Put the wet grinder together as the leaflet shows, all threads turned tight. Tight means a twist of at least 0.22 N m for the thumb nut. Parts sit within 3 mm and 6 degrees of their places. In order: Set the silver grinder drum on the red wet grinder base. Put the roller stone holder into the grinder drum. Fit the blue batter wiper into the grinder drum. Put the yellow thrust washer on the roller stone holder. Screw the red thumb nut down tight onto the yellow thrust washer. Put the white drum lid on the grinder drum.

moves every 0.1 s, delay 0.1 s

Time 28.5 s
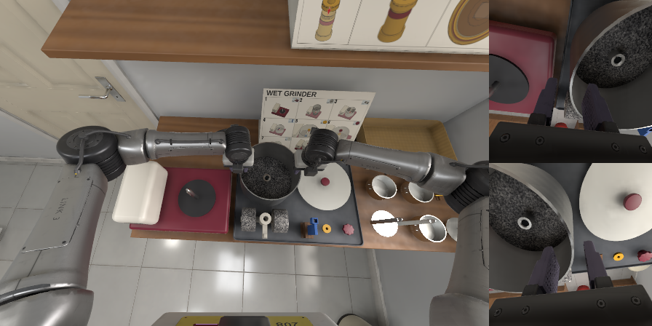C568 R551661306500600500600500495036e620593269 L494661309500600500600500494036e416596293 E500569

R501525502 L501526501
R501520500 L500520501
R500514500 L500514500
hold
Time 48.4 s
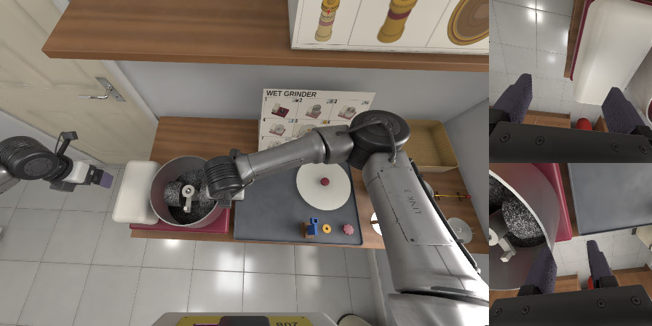C568 R486644278499600497600501495043e566589296 L384638290500600500600500494094e346570220 E500569

R556516489500500499500
R555520489
R553522489501499499500
R553523489
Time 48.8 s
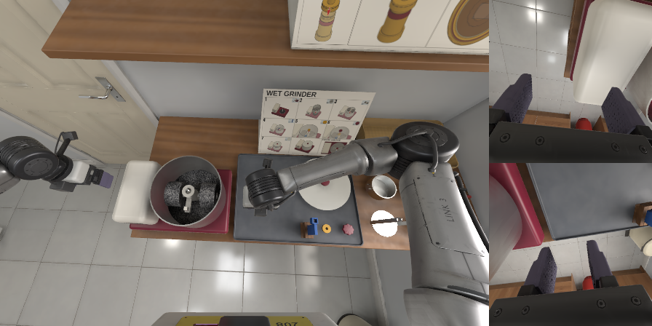C568 R512651273500600498600500495043e589590290 L384638290500600500600500494094e346570220 E500569

R553522489
R554522489
R553523490
R553523490501500500500
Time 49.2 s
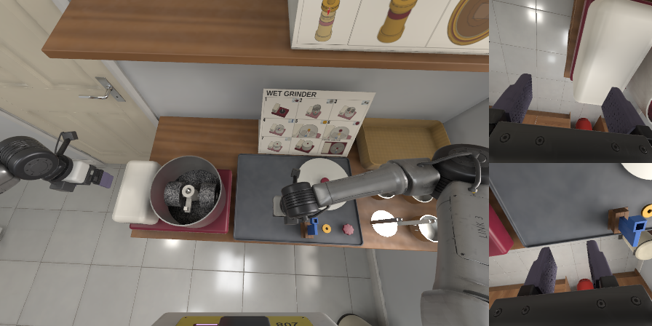C568 R534660268500600499600500496043e610592278 L384638290500600500600500494094e346570220 E500569

R552522489e544493460
R550520490
R545519492
R533514494
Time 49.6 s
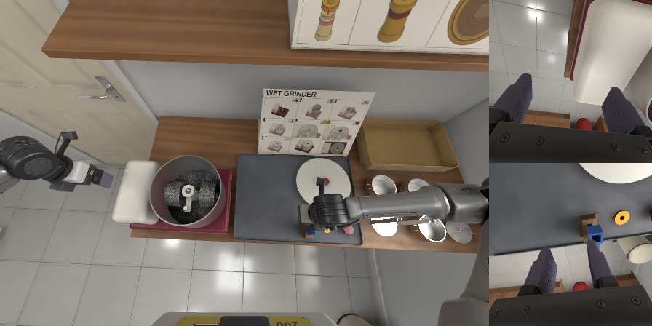C568 R555669264500600500600500496043e628590262 L384638290500600500600500494094e346570220 E500569

R520509495
R509504499
R503501500
hold
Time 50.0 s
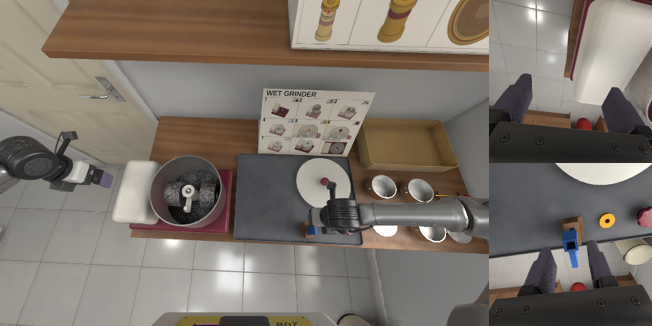C568 R562673263500600500600500496043e634589253 L384638290500600500600500494094e346570220 E500569

hold
R500505501
R500512500
R500520500500501500500
R499523499
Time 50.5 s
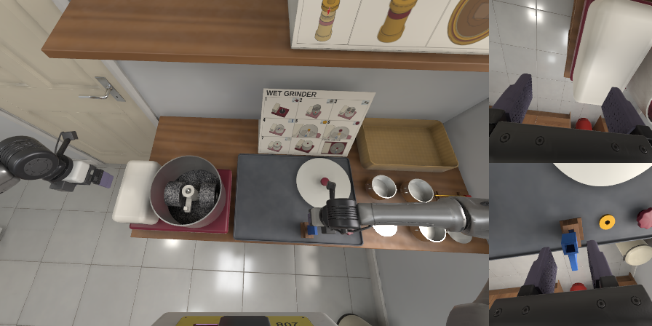C568 R563675263500600500600500496043e634590253 L384638290500600500600500494094e346570220 E500569

R500521500
R500516500
R500509500
hold
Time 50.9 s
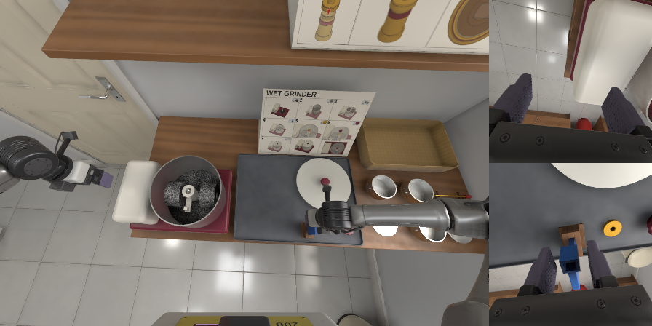C568 R563683263500600500600500495043e632594254 L384638290500600500600500494094e346570221 E500569

hold
R500499500500500500460
R500499500500500500460
R500500500500500500460
hold
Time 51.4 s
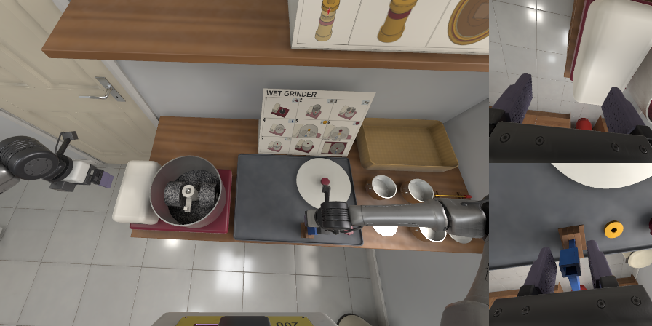C568 R562684263500600500600500495043e632595254 L384638290500600500600500494094e346570221 E500569

R500500500
R500500500500500500465
hold
hold
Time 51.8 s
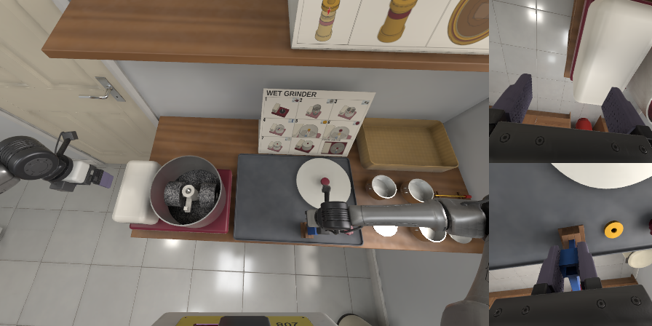C568 R562684263500600500600500495021e632595254 L384638290500600500600500494094e346570221 E500569

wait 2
R500494500
R500486500
R499472500e506485499
R496463501e506481501
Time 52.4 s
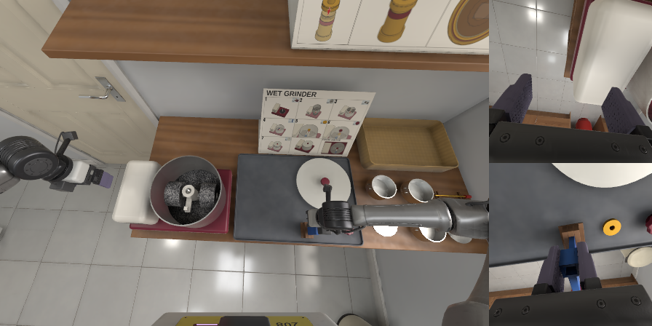C568 R563680263500600500600500495020e632593254 L384638290500600500600500494094e346570220 E500569

R485460502e498485510
R472464502e487494521
R459468503500500500500e475500534
R453471503e465503541
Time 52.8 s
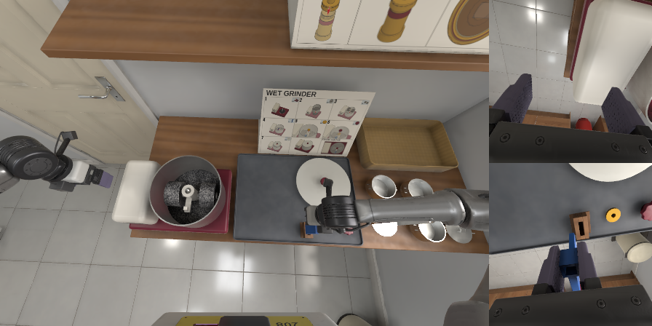C568 R557666263500600500600500495020e632588257 L384638290500600500600500494094e346570220 E500569

R451473504e458502544
R450473504
R450472504
R451473503
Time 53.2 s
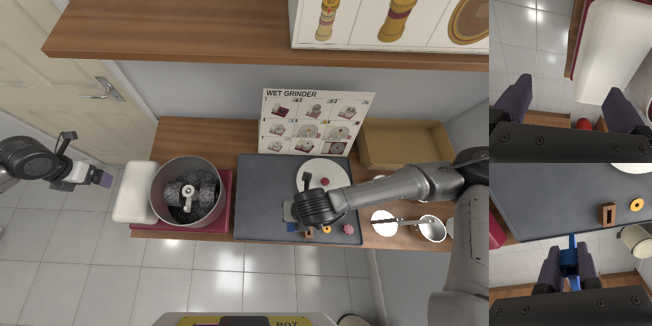C568 R535653265500600500600500495020e616588275 L384638290500600500600500494094e346570220 E500569

R451473504
R451473504
R450472504
R451473504
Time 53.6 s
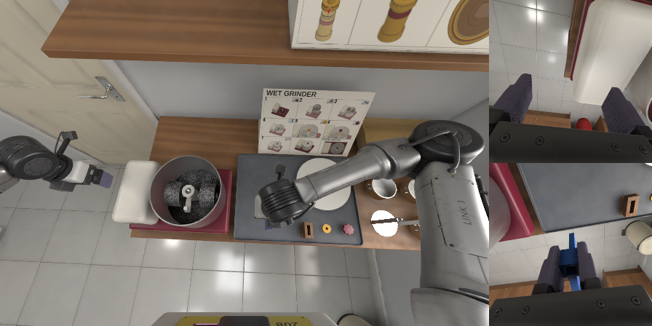C568 R515641267500600500600500495020e595587289 L384638290500600500600500494094e346570220 E500569

R450473504
R450473504500501500500
R450475504
R449478504
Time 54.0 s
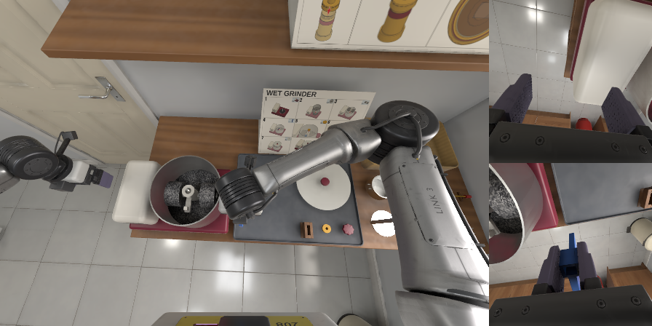C568 R494630268501600500600499494020e573582297 L384638290500600500600500494094e346570220 E500569

R447483503
R445488504
R444494504
R445500504
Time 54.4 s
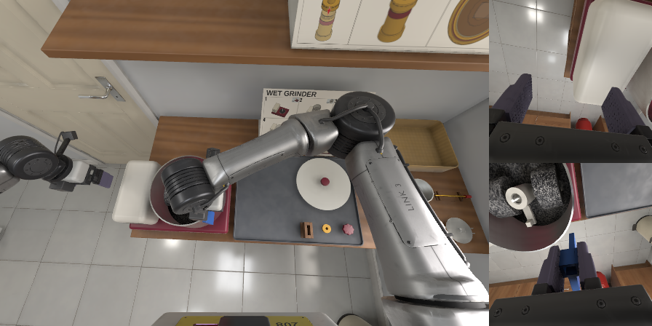C568 R472624270501600500600499494020e551578299 L384638290500600500600500494094e346570221 E500569

R450512504
R458525504
R471539502
R485549501
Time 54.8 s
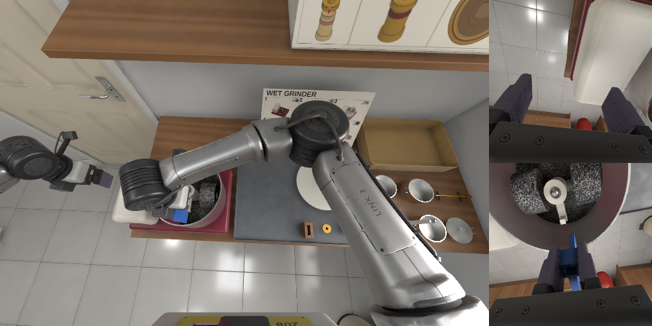C568 R452630272501600499600499494020e532580295 L384638290500600500600500494094e346570221 E500569

R495552501
R499548501
R501535501
R501522500
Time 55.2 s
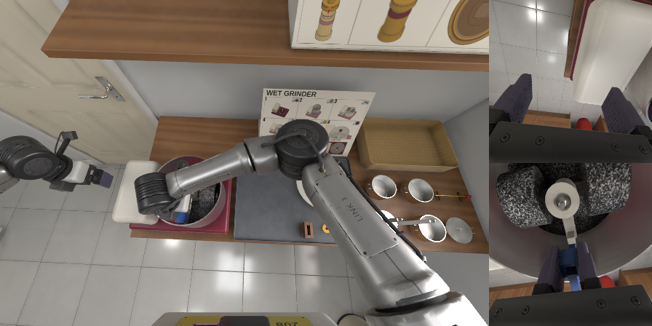C568 R450650272501600500600499494020e528590292 L384638290500600500600500494094e346570220 E500569

R501509500
hold
R500500500
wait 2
R500503500
R500506499
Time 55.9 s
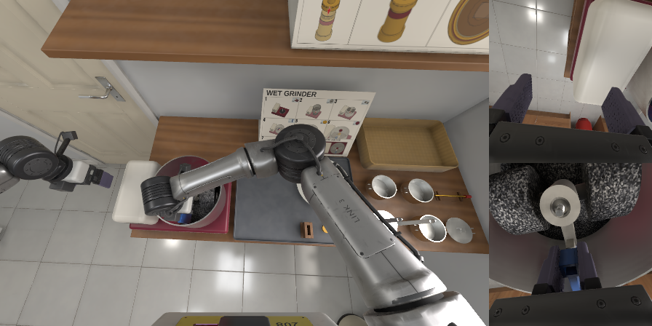C568 R450654272500600500600500494020e528593291 L384638290500600500600500494094e346570220 E500569

R500509499
R500509500
R501511500
R501513500
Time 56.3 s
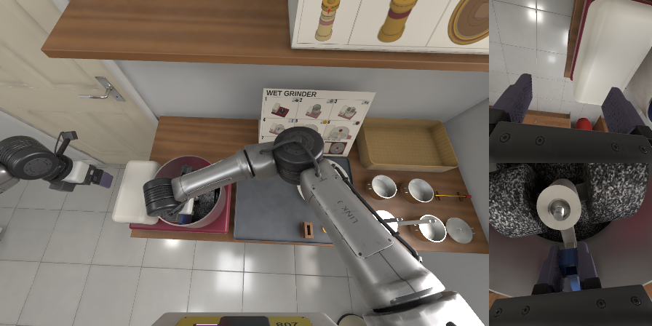C568 R450657272500600500600500494020e528595290 L384638290500600500600500494094e346570220 E500569

R500512500
R500508500
R500504500
hold
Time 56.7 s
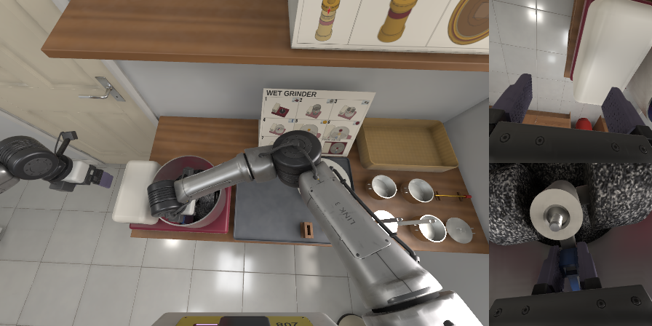C568 R450661272500600500600500494020e528597289 L384638290500600500600500494094e346570220 E500569

hold
R500501500500500500515
hold
hold
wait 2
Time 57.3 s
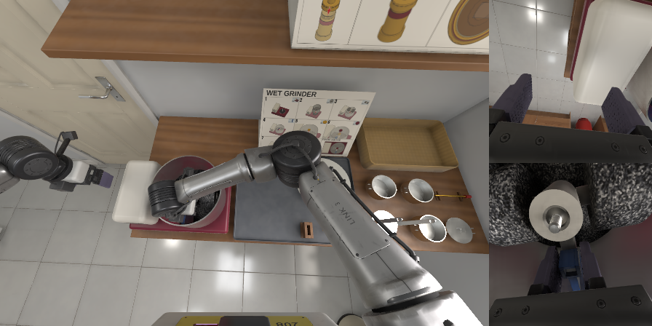C568 R450661272500600500600500494027e528597289 L384638290500600500600500494094e346570220 E500569

hold
R500496500
R500490500
R503479500
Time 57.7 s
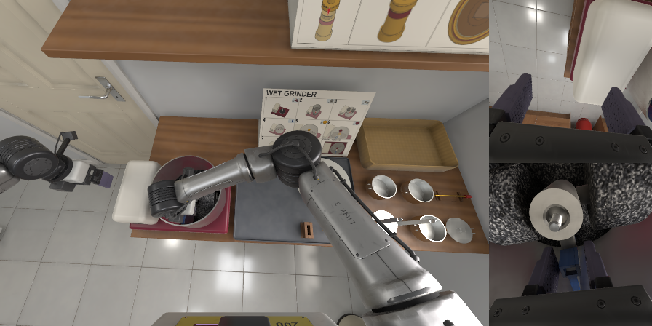C568 R450661272500600500600500494035e528597290 L384638290500600500600500494094e346570220 E500569

R507466500
R517461499500500500518
R531466497
R546478495
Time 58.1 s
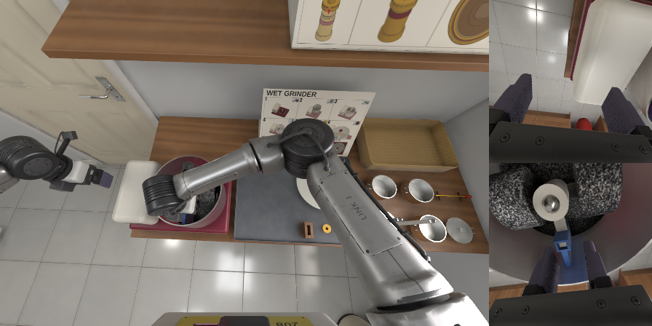C568 R455647271500600500600500494035e531591293 L384638290500600500600500494094e346570220 E500569

R554490494
R558498494
R559502493
R559506494
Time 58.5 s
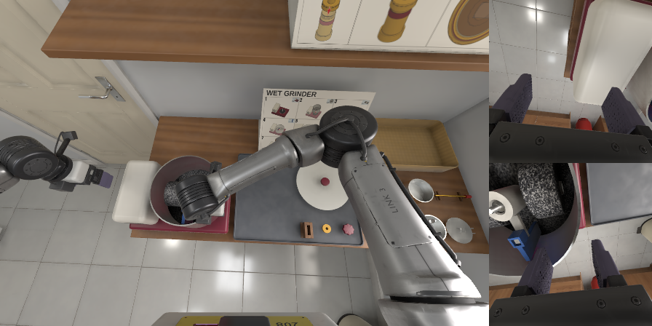C568 R477643269500600500600500494053e550586297 L384638290500600500600500494094e346570220 E500569

R558512493
R556518494
R555523494
R553526494
